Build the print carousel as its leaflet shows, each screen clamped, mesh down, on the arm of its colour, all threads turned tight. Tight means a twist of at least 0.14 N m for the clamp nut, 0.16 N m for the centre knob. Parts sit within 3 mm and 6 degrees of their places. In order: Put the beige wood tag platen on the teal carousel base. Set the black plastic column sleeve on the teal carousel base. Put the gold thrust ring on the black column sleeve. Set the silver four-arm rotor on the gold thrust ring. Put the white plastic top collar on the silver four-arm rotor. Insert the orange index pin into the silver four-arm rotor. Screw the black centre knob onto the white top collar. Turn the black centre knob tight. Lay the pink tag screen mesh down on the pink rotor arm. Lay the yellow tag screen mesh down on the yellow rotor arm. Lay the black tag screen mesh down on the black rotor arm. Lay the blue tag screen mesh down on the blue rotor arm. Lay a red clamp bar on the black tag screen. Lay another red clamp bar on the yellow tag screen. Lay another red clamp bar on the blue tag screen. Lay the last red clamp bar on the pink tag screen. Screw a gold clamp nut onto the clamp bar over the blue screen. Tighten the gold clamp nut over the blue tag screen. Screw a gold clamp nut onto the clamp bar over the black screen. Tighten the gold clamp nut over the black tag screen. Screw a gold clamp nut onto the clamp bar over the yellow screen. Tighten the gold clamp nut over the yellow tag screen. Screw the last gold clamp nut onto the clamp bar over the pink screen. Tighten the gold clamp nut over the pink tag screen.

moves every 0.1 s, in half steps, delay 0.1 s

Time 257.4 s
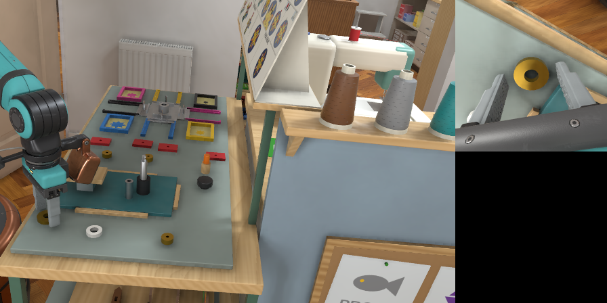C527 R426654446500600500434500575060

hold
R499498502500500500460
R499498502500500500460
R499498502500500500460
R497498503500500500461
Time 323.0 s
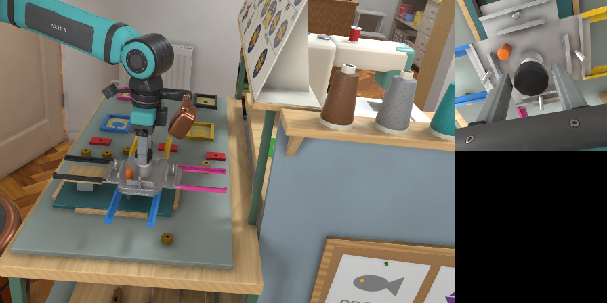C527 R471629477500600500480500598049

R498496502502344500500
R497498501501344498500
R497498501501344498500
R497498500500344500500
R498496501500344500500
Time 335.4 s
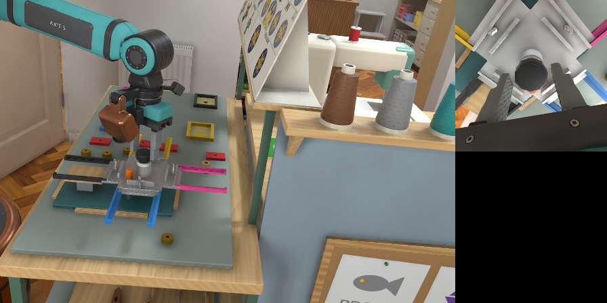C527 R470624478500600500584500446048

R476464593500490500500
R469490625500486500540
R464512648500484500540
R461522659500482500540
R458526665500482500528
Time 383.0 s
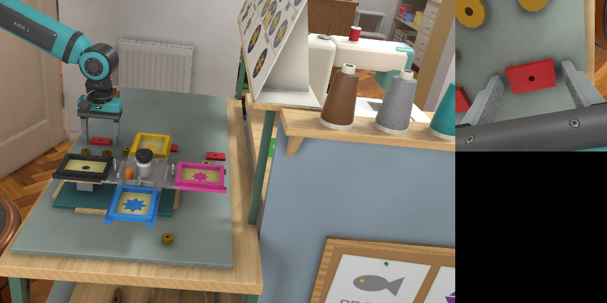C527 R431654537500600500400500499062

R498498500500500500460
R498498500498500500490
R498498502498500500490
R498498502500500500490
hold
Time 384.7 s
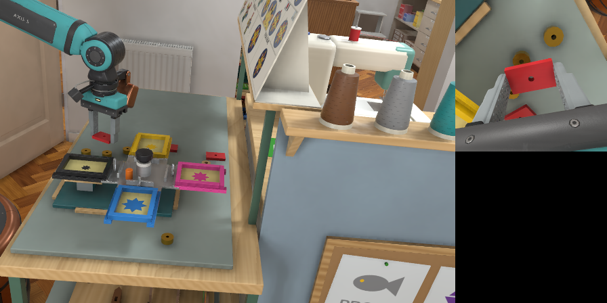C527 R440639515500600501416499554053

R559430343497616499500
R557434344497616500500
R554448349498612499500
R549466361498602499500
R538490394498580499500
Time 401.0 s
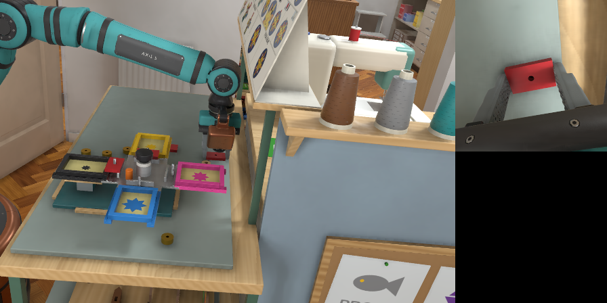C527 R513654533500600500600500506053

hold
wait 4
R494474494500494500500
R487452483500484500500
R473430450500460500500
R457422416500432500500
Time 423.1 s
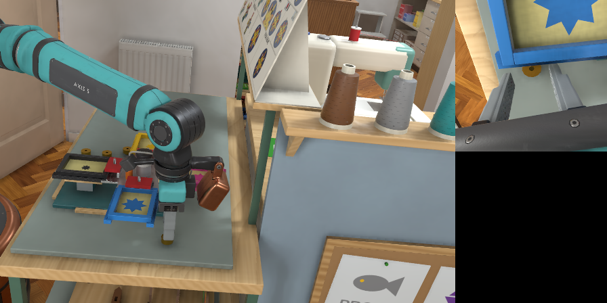C527 R490647436500600500487500599044

R498498502
hold
R498500502
R498512504
R498526504
R496534503
R498534502
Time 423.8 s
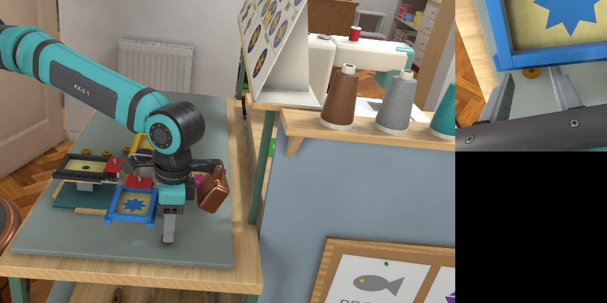C527 R490649436499600500487500599044

R498522502
R498512502
hold
hold
R498496502498500498460
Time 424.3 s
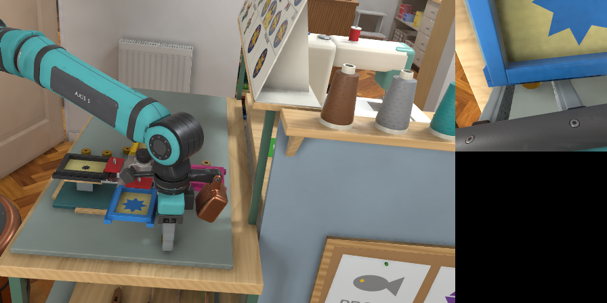C527 R490653436500600500487500599044

R498496502500500498460
R498496502500500498460
R498496502500500500500
hold
hold
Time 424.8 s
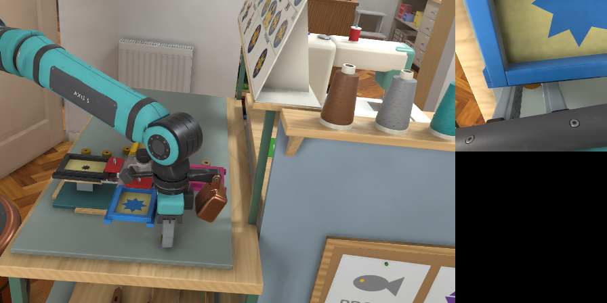C527 R490653436500600500487500599023

hold
R498470502500498500500
R498442502
R496402503500492500500
R493378507500486500500
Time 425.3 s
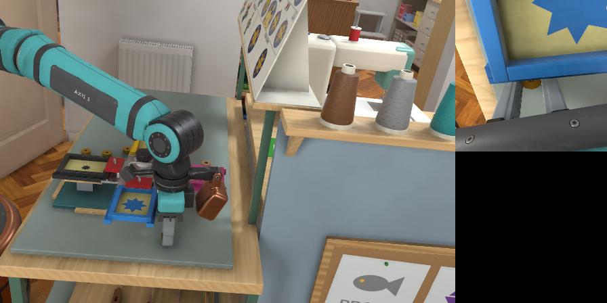C527 R490649436500600500486500599023

R488386512500468500500
R482410521500446500500
R473442533500412500500
R465462546500382500500
R457472554500360500500
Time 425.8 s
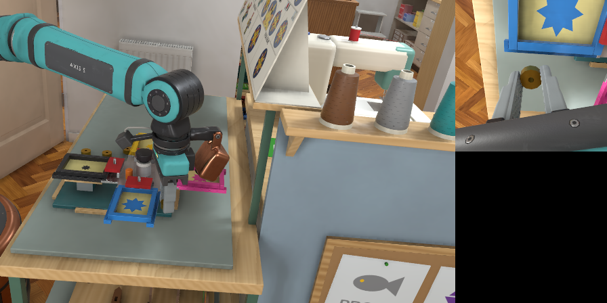C527 R487632439500600500457500590023

R452474558500350500500
R451476559500346500500
R452478559500344500500
R452480561500344500500
R453484559500344502500
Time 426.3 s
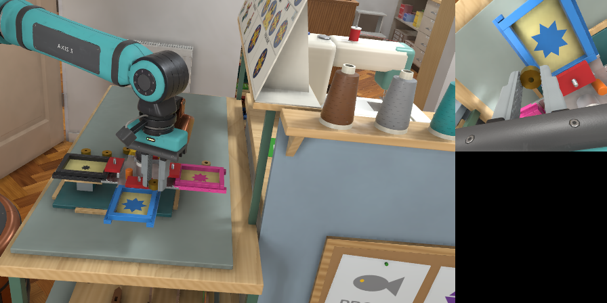C527 R479628450500600499401500515023

R457488556500354502500
R460492550502370500500
R469504538502400501500
R478512526500432500500
R488514516500462500500
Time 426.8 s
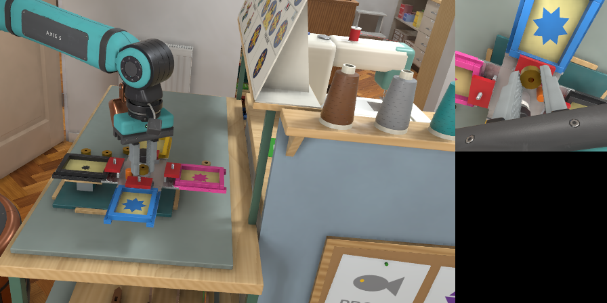C527 R472627459500600500425500434023

hold
hold
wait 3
R499498501
R497500503
R497504503
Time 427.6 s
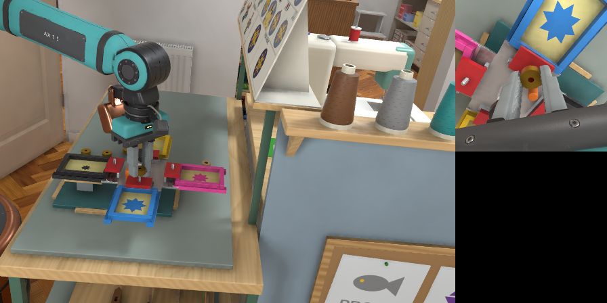C527 R471629460500600500433500426023

R497506503
R496508501
R497508500
R497508500
R499508501
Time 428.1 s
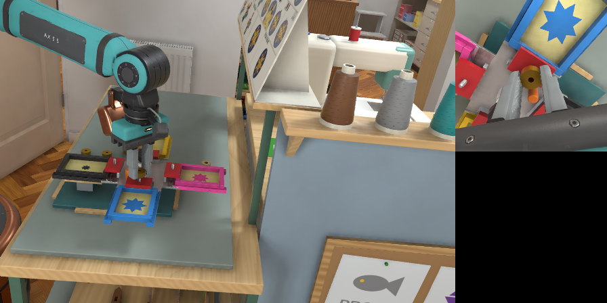C527 R471631460500600500433500426023

R499506501
R497504503
hold
hold
hold
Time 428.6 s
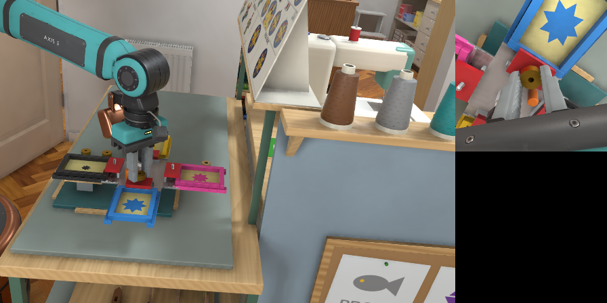C527 R471632460500600500433500426023

R499498501500544500500
R499500501500590500500
R499500501500630500500
R499500502500648500500
R499500502500654500500
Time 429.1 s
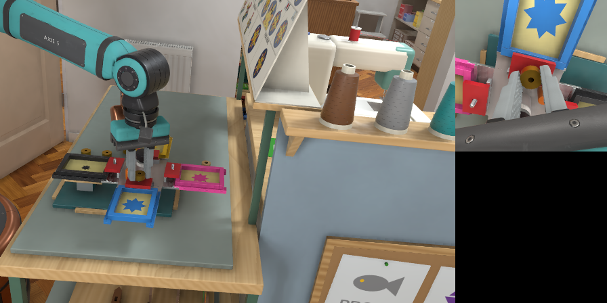C527 R471632460500600500405500470023

R497500501500658500500
R498500502500658500500
R498500502500658500500
R499500503500658500500
R497498504498658501500
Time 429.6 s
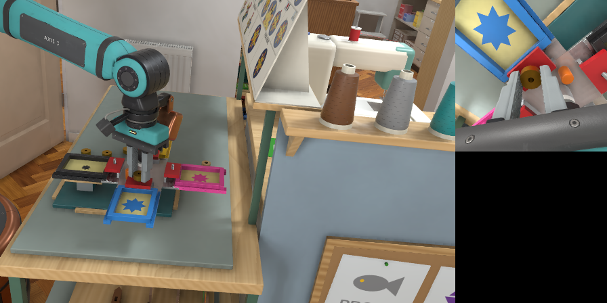C527 R471632460500600500424500565023

R497498503498658501500
R498500503500658500500
R498500504500656500500
R497500503500656500500
R498500504500658500500
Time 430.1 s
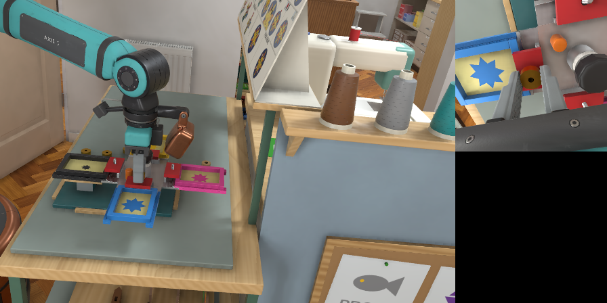C527 R471632460500600500516500599023

R499500504500658500500
R499500503500658500500
R499500503500658500500
R499500504500658500500
R499500504500658500500
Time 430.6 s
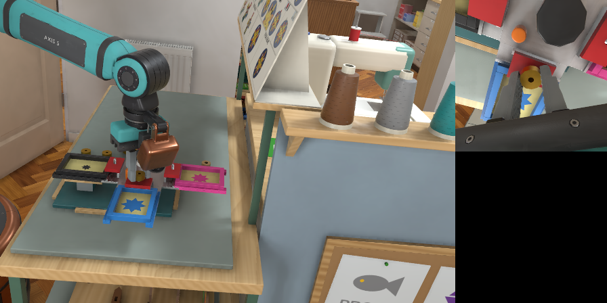C527 R471632460500600500593500538023

R498500504500658500500
R499500504500658500500
R500500504500658500500
R499500504500656500500
R500500504500656500500
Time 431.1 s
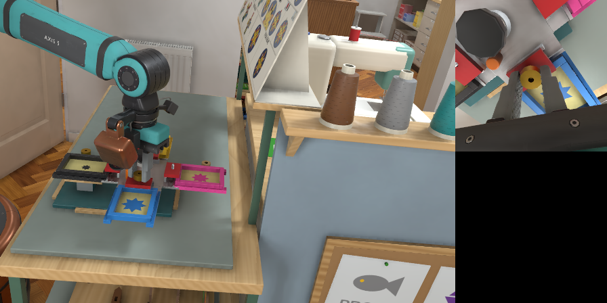C527 R471632460500600500581500441023

R500500503500656500500
R499500504500602500500
R498500503500514500500
R499500504500428500513
R499500504500376500500
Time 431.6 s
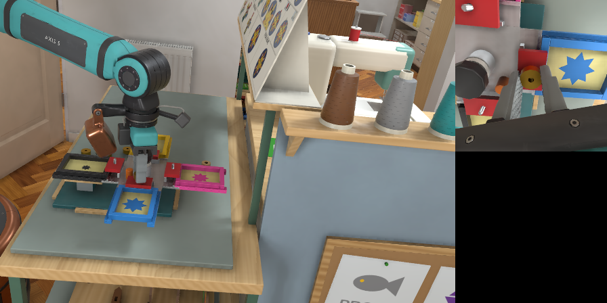C527 R471633461500600500543500410031

R499500502501352498500
R497496500501346498500
R497496500501344499500
R497496502500344500500
R498496501500344500500
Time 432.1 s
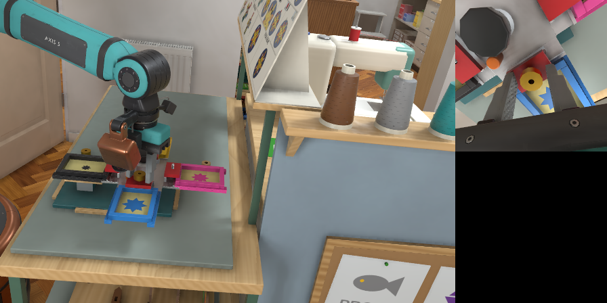C527 R471633461500600500599500485036

R498496502500344500500
R498496502500344498500
R498496501501342498500
R497496501501342498500
R497496500500342500500
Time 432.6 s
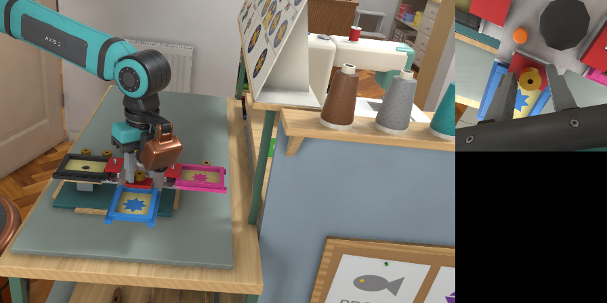C527 R471633461500600500564500577036

R498498501500344500500
R498498501500344500500
R498498501500344500500
R498496500500344498500
R498496502500344498500
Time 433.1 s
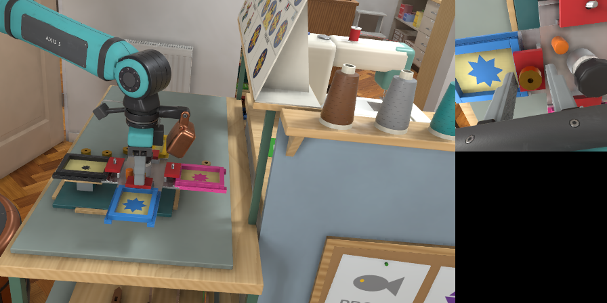C527 R471633461500600500468500595036

R497496501503344499500
R496496502502344501500
R499498501500344500500
R498496501500344500500
R498496501500342500500
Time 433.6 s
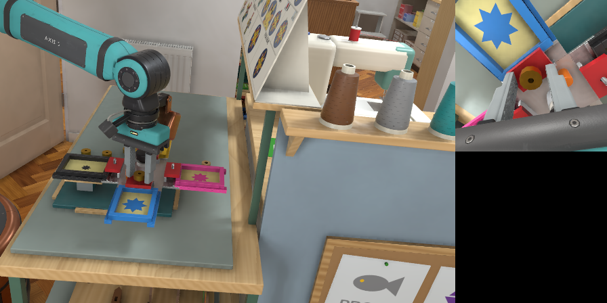C527 R471633461500600500403500523036

R496496501500342500500
R498498502500342500500
R498498502500358500500
R499496502500398500500
hold
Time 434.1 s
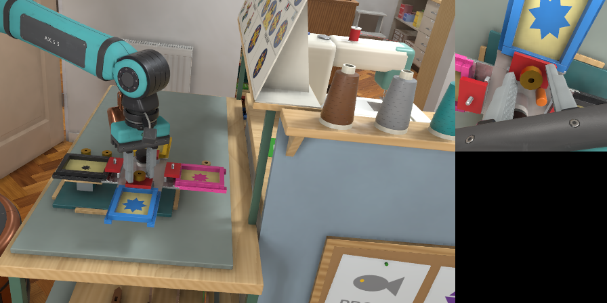C527 R471633461500600500425500433036

hold
hold
hold
hold
R497498503500544500464
R497498503500590500500
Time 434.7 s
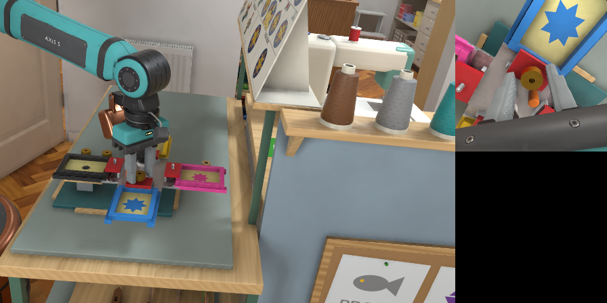C527 R471633461500600500433500426036

R497498503500630500500
R496498502500648500500
R497498501500654500500
R497498501500656500500
R498498502500658500500
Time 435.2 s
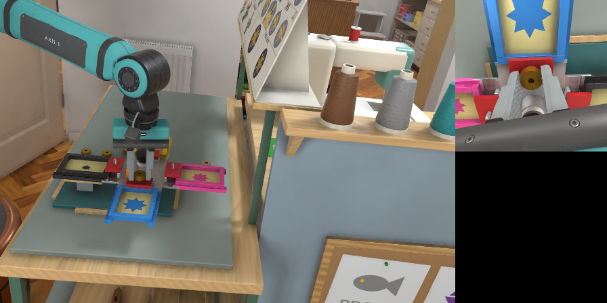C527 R471633461500600500400500500025

R498498502500658500500
R499498503500658500500
R497498502500656500500
R497498503500656500500
R498498503500656500500
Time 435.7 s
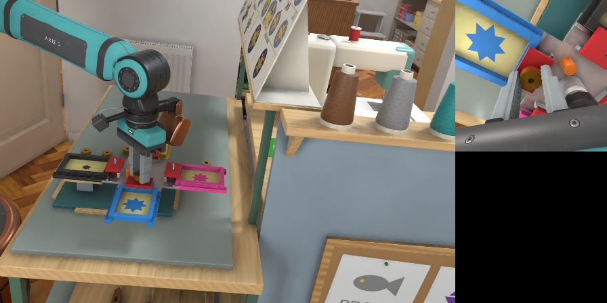C527 R471633461500600500448500585025

R497498501500656500500
R498498501500656500500
R498498502500656500500
R498498502500658500500
R499498503500658500500
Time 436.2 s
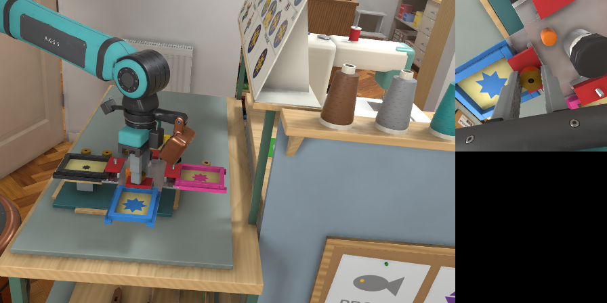C527 R471633460500600500545500589025

R498498501500658500500
R499498501500656500500
R499498502500656500500
R499498502500656500500
R498498502500656500500
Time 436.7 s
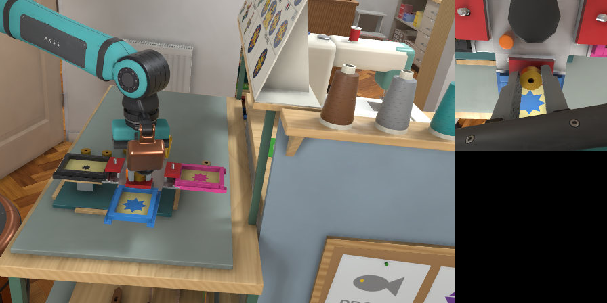C527 R471633460500600500600500508025

R498498502500656500500
R498498502500656500500
R499498503500658500500
R498498501500656500500
R499498501500600500500
